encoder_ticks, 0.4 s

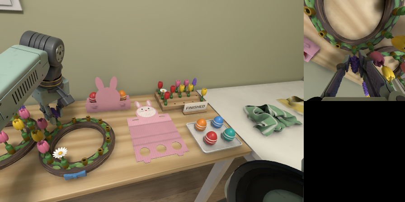R joints -50 100 79 98 92 91 122, 799 17 87, 26 5 -96, -17 99 0, 22. Torso joints 552. Camera 311 132 455, 49 -66 -58, -77 -64 8
1474,3185,2948,3159,3090,3087,3440,22,552

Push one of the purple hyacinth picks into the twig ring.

1472,3183,2947,3160,3088,3085,3440,37,552
